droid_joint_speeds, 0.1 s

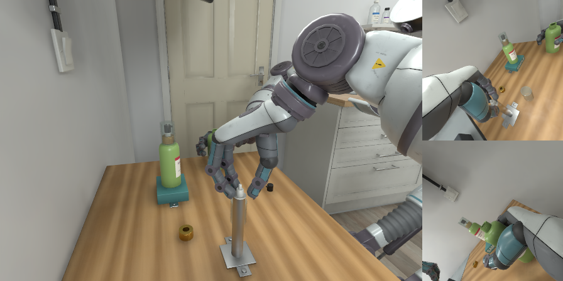R joints 126 77 -120 127 -60 -29 -134, 682 -197 87, 34 94 -5, 94 -34 -4, 62, tips 22 17 153, 30 99 155, 6 98 155. L joints 117 59 -68 120 74 -73 32, 702 172 160, 0 0 -100, -87 50 0, 16, tips 22 -38 153, 34 -72 155, 9 -76 155. Torso joints 285. Camera 818 545 390, -15 -93 -34, -99 16 -1

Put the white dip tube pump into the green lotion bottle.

[0.00, -0.02, 0.00, -0.01, 0.01, 0.00, 0.00, 0.55, 0.000, 0.009, 0.000, 0.000, -0.016, 0.000, 0.000, -0.016, 0.000, -0.01, 0.00, 0.00, -0.02, 0.00, 0.01, -0.01, 0.91, 0.001, -0.009, 0.000, 0.000, 0.016, 0.000, 0.000, 0.000, 0.000, 0.000]
